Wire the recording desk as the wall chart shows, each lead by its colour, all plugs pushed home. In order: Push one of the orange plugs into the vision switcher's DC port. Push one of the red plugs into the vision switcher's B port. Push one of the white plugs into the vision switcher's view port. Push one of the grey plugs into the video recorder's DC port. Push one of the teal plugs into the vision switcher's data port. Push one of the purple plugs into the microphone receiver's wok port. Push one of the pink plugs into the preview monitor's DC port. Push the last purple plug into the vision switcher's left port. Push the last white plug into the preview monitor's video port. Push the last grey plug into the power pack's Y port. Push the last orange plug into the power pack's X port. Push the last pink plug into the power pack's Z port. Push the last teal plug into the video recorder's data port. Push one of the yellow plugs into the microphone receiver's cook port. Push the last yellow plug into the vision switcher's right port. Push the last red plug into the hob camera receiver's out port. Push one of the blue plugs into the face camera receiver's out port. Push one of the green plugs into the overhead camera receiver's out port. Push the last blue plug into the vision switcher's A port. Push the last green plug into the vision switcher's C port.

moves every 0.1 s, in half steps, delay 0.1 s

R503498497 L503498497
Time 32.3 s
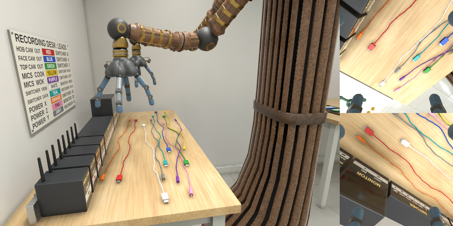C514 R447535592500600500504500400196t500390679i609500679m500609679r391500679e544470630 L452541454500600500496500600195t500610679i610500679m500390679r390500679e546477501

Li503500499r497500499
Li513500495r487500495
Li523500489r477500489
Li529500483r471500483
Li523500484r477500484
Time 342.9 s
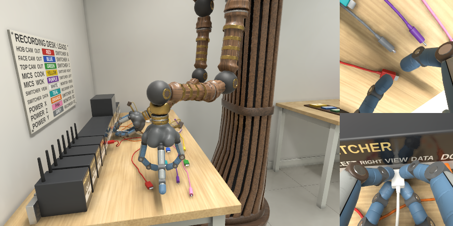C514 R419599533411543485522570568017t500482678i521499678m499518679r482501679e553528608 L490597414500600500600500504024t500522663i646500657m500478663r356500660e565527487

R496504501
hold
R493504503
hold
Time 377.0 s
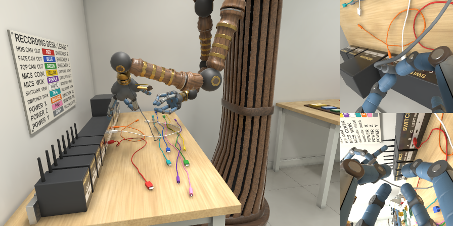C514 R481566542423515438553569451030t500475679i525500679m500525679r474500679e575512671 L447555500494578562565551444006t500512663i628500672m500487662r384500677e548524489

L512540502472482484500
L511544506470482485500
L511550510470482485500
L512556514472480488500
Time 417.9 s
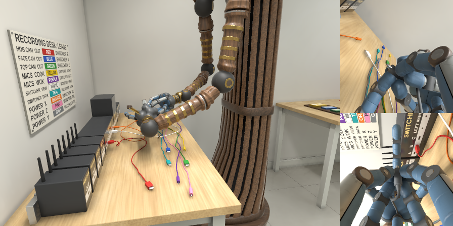C514 R468568534421516441551569449016t500483683i521501682m499518681r481502683e576518657 L464569534484493598487401491005t500511661i615500677m502487662r384500677e564527493

Rt500514496i487499496r515497498
Rt500515496i486499496r516497497
Ri484499497r516497495
Rm501493497
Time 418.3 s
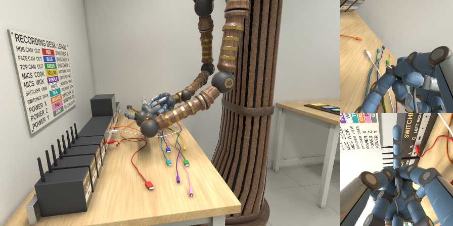C514 R468567535420516441551569449015t500485685i517499684m499519682r484504686e576518658 L464569533484493598487401491005t500511661i615500677m501486662r384500677e564527493

Rt500516493i485501492m501487494r518496492
Rt500520491i480501487m501482491r524496489
Rt500524488i475501483m501477487r531495485
Rr530495485
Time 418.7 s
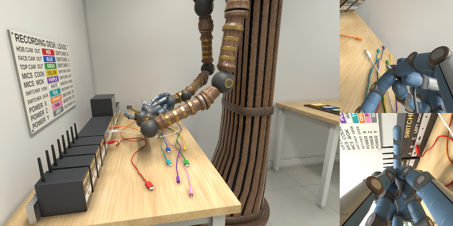C514 R468567535420516441551569449013t500486685i516499684m499519682r485505686e576518658 L464569533484493598487401491005t500511661i615500677m502486662r384500677e564527493

Ri476502486
hold
hold
hold
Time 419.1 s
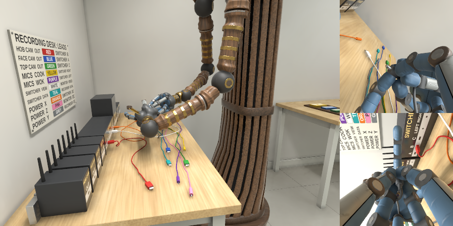C514 R468567535420515441551569449012t500488684i514497682m499519682r487506685e576518658 L464569533484493598487401491005t500511661i615500677m502486662r384500677e564527493

hold
Rt500521489i478503487m501478488r527496486
Rt500510494i488503491m501486491r516496491
Rt500496496i504503496m501499495r498496496
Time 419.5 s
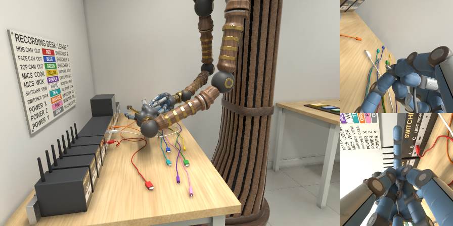C514 R468567535420515441551569449012t500488684i514497682m499519682r487506685e576518658 L464569533484493598487401491005t500511661i615500677m502486662r384500677e564527493

Rt500491494i513503499m501506497r490496495
Rt500490496i511503498m501507498r484495497
Rt500486498i510504499m501507500r486495495
Rt500491498i506503499m500503501r489495496
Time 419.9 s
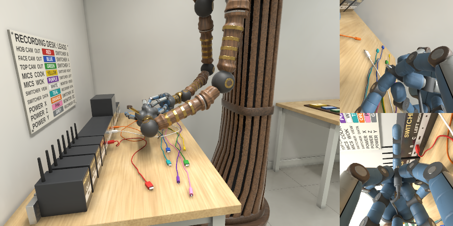C514 R468568534421516441551569449024t500479679i523498679m500523678r479503680e576519657 L464569534485493599487401491006t500511661i615500677m501486663r384500677e564527493

Rt500495497r499499498
Rt500503499i503504500r503501501
Rt500504501i501503500
Ri499503500
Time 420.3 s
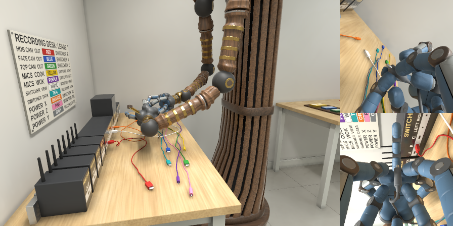C514 R468568533421516441552569449035t500472678i529500678m500526679r472500678e576519657 L464569535485493599487401491006t500512662i615500677m501486663r384500677e564527493

Rt500502501
Ri497502501
Rt500502500
R506498501i496501501
R515496508i496501500
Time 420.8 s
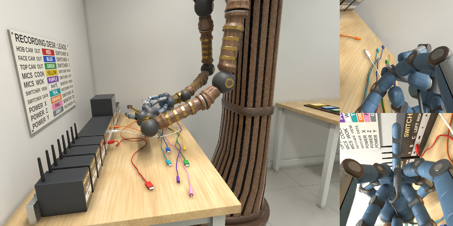C514 R468568534421516441552569450032t500474679i528501679m500526679r474500678e576519657 L464569535485493599487401491006t500512662i615500677m501487663r384500677e564527493

R524494514i496501499
R528494518
R531494523500498500500t500499500i499499499
R536494528500496502500i501499500r501500500
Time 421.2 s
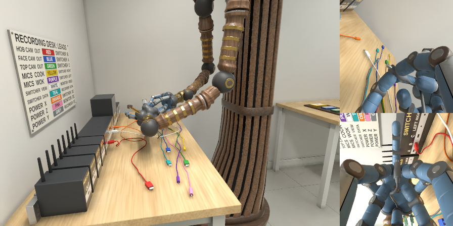C514 R472567537421516441552569450031t500475679i524502679m500526679r474500679e578517660 L464569535485493599487401491006t500512662i615500677m501487663r384500677e564527493

R538496528498496502500
R531498525498496500500i501499500
R522496515
R511496506500498502500
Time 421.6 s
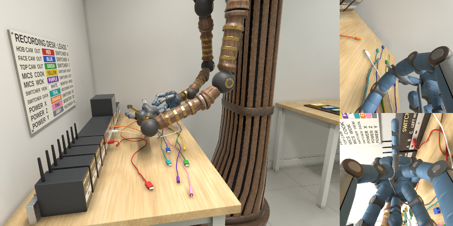C514 R479566542423516438554569451032t500474679i525500679m500526679r475500679e579513669 L464569535485493599487401491006t500512662i615500677m500487663r384500677e564527493

hold
hold
hold
hold
hold
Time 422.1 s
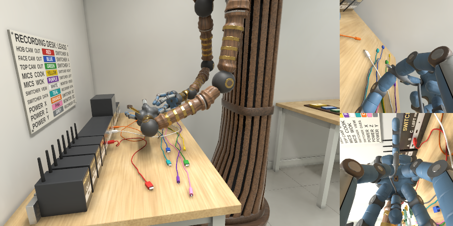C514 R480566543423515438553569451032t500474679i525500679m500526679r475500679e578512670 L464569535485493599487401491006t500512662i615500677m500487663r384500677e564527493

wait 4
R488500496500492498500
R475500494499486496500
R465502491499482496500
R464502486499482496500
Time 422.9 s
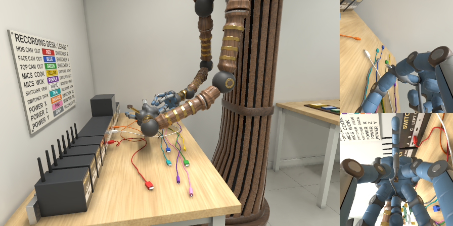C514 R477566542427516434557568454032t500474679i525500679m500526679r475500679e574512671 L464569535485493599487401491006t500512662i615500677m500487663r384500677e564527493

R470502483500488498500
R481502481
R483504481
R485504480
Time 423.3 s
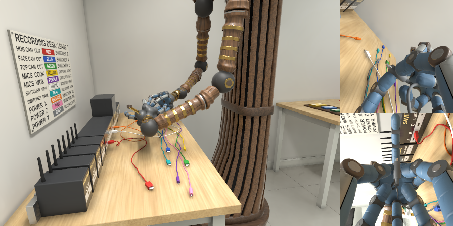C514 R470567538433517428562567459032t500474679i525500679m500526679r475500679e565513670 L464569535485493599487401491006t500512662i615500677m501487663r384500677e564527493

R492500487
hold
R502500500
Rt500503500i497500500m500496500r502500500
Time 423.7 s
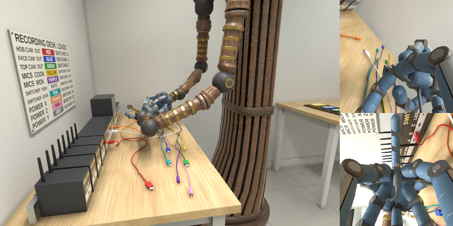C514 R468568536433517428562567459032t500474679i525500679m500526679r475500679e565514668 L464569535485493599487401491006t500512662i615500677m500487663r384500677e564527493

Rt500505500i495500500m500494500r504500500
Rt500505500r505500500
Rt500505500i494500500m500494500r505500500
Rt500506499i493500499m500494499r505500500
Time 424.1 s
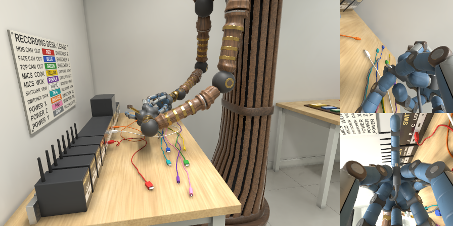C514 R468568536433517428562567459023t500478679i523500680m500521679r478500679e565514668 L464569535485493599487401491006t500512662i615500677m500487663r384500677e564527493

Rt500506500i493500499m500494500r505500500
Rt500506499i492500498m500498499r506500499
Rt500507499i491500498m500499499r506500499
Rt500508499i490500498r507500499
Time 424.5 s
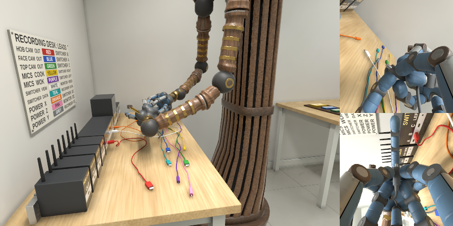C514 R468568536433517428562567459016t500483680i520500681m500518680r482500680e565514668 L464569535485493599487401491005t500512662i615500677m500487662r384500677e564527493

Rt500508499i490500498r507500499
Rt500509498i489500497r503499498
Rt500511497i487500496
Rt500511498i485500498
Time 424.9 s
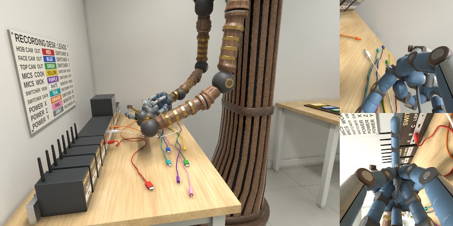C514 R468568536433517428562567458015t500485682i518500683m500520680r483501681e565514669 L464569534484493599487401491005t500512662i615500677m501487662r384500677e564527493

Rt500512498
Rt500509496i485499495m500495497r506498497
Rt500512492i484499489m500489494r511499494
Rt500515489i479499485m500483491r517499491
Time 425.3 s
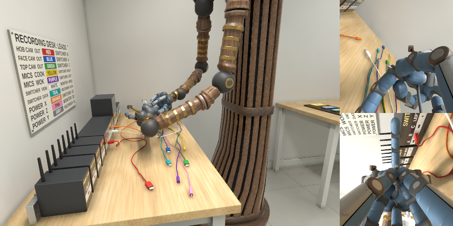C514 R468568537432517428561567458013t500489684i514501685m500521681r482501681e566514669 L464569534484493599487401491005t500512662i615500677m501487662r384500677e564527493

Rt500517489i477500484m500480490r519499489
Rt500516491i481503488r519498490
Ri480502488
hold
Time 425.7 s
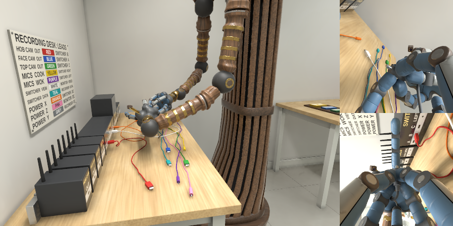C514 R468568536432517428561567458010t500490681i511498681m500520680r483501680e565514669 L464569534484493599487401491005t500512662i615500677m501487662r384500677e564527493

hold
Rt500508495i489501494m499491495r509499495
Rt500501500i499500500m499500500r500501500
Rt500499500i501500500m500501500r499500500
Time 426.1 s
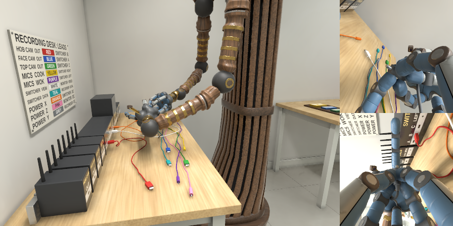C514 R468568536432517428561567458010t500490681i512498682m501519680r483501680e565514669 L464569534484493599487401491006t500512662i615500677m501487662r384500677e564527493

Rt500499500m500501500r498500500
Rt500499499i501500499m500502499r498500499
Rt500498499i502501499m500502499r497500499
Rt500487500i508502498m500507499r492500499
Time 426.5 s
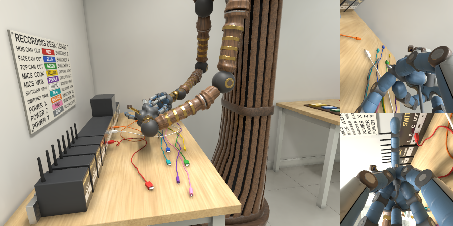C514 R468568536433517428561567458015t500487682i514497682m501521680r481501680e565514669 L464569534484493599487401491005t500512662i615500677m501487662r384500677e564527493

Rt500488497i508503497r490499499
Rt500490497i507503497m500503500r491499500
Rt500499498i504504498m499498500
Rt500503500m499496500r502500501
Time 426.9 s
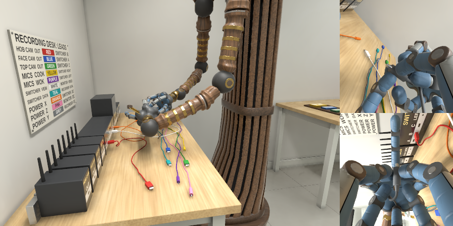C514 R468568536433517428562567459032t500476679i522498679m501527679r473500678e565514668 L464569535485493599487401491006t500512662i615500677m500487662r384500677e564527493

Rt500504500m500495499r506500500
R500498498t500503500i499502499m500495499r508500500
R501500492t500502500i498501500
R501500490t500505500i497500501m500495500r504500500
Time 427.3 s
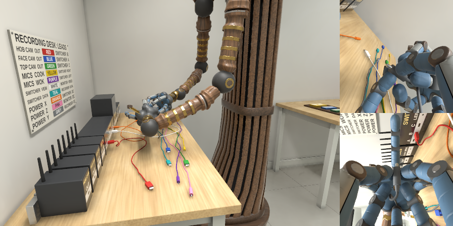C514 R468568536433517428562567459024t500478679i524501678m500522679r476500679e565514668 L464569535485493599487401491006t500512662i615500677m500487662r384500677e564527493

Ri497499501m500496500r505500500
Rt500506500i495499500m500495500r506500500
Rt500506499i493499499m500500499r506500499
Rt500507499i493500499m500500499r507500499
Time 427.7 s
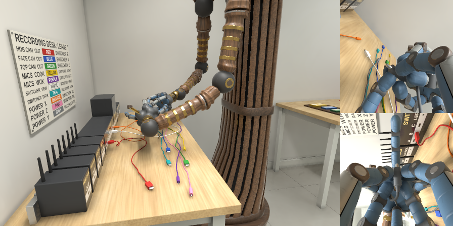C514 R468568535433517428561567458019t500481680i523500680m500519679r480500680e565515667 L464569534484493599487401491005t500512662i615500677m501487662r384500677e564527493

Rt500509498i492500498m500500499r508500498
Rt500509498i491500498r508499499
Rt500510498i490500498r509499498
Rt500511497i489499497r510498497
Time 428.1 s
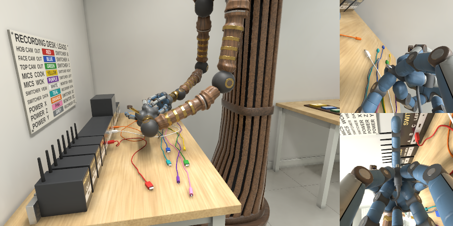C514 R468568535433517428561567458018t500483682i521501681m500521679r483502681e565515668 L464569534484493599487401491005t500511661i615500677m501487662r384500677e564527493

Rt500512497i488499497r512498498
Rt500513497i487499496m500498499r513498498
Rt500514497i486499496r514498497
Ri484499497r511497496
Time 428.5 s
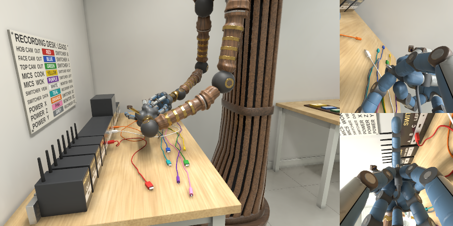C514 R468568536432517428561567458017t500486684i520501683m500522680r485503684e566515668 L464569534484493598487401491005t500511661i615500677m501487662r384500677e564527493

Ri485500497r510497495
Rt500514494i489502494m499493497r515496494
Rt500517492i485502489m500488494r521496491
Rt500520490i479502486m500482491r527496487
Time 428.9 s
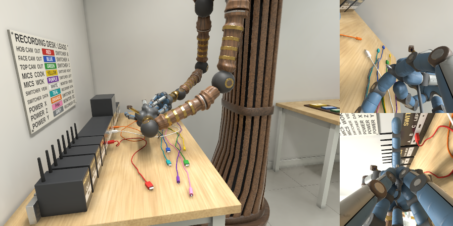C514 R468567536432517428561567458015t500489684i513498684m500523680r485504685e566515668 L464569533484493598487401491005t500511661i615500677m501486662r384500677e564527493

Rt500522489i477502485m500481490r529496485
hold
hold
Rt500518491i481502488m499484491r525496487
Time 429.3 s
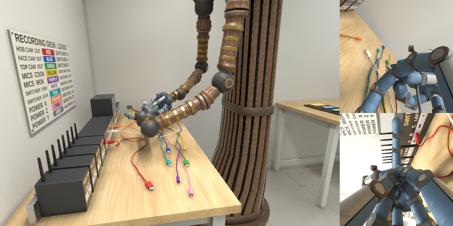C514 R468567536432517428561567458012t500490684i513498682m501522680r487504685e566515668 L464569534484493598487401491005t500511661i615500677m501486662r384500677e564527493

Rt500505496i493502493m499492495r510496494
Rt500491496i509502498m499500498r492496497
Rt500485496i513502499m499504500r489496495
Rt500487496i513503499m499504500r485496494
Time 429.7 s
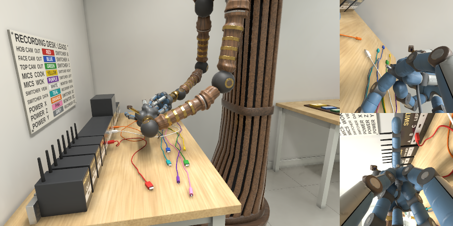C514 R468568536432517428561567458015t500487683i514497679m501522679r485503684e565515668 L464569534484493599487401491006t500511661i615500677m501486662r384500677e564527493

Rt500488497i511504500r487498495
Rt500492498i505502499r489499497
Rt500495498r499500500
Rt500501501i501502500r503501502
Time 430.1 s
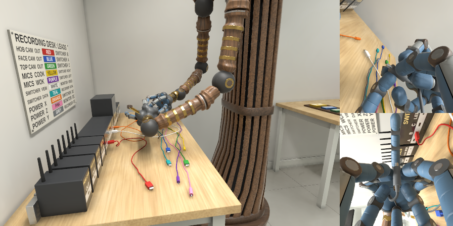C514 R468568534433517428562567459034t500472678i528500678m500525679r471499677e565515667 L464569535485493599487401491005t500512662i615500677m500487662r384500677e564527493

Rt500504502
Ri499501501
Rr502500500
Rt500502500i498501500
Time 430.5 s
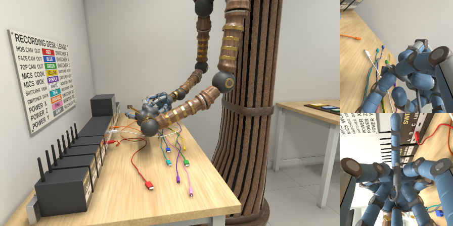C514 R468568535433517428562567459033t500473679i528501679m500525679r474500679e565515667 L464569535485493599487401491005t500512662i615500677m501487662r384500677e564527493

Ri498501500
R506498503t500502499i498501500
R514496512t500502499i497500500
R521494519t500502499
R525494522500502500500
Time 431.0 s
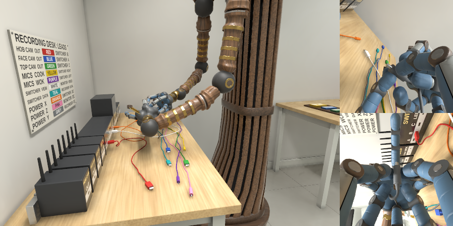C514 R469568536433517428562567459031t500475679i526501679m500525679r474500679e566514669 L464569535485493599487401491006t500512662i615500677m500487663r384500677e564527493

R531494521500508502500t500499500i500499500
R541494520499516504500
R542496516501518504500r501501500
R532496513501516504500
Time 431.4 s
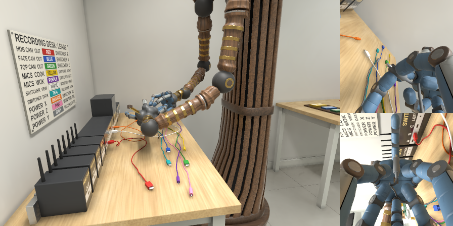C514 R476567541429517432559567455031t500475679i525500679m500525679r474500679e573512671 L464569535485493599487401491006t500512663i615500677m500487663r384500677e564527493

R519498507
R508500501500504502500
hold
hold
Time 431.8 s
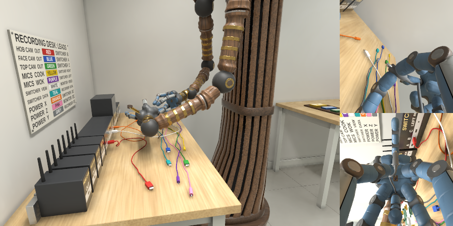C514 R480566543423515438553569451032t500474679i525500679m500525679r475500679e578512670 L464569535485493599487401491006t500512663i615500677m500487663r384500677e564527493

hold
R504498501
hold
hold
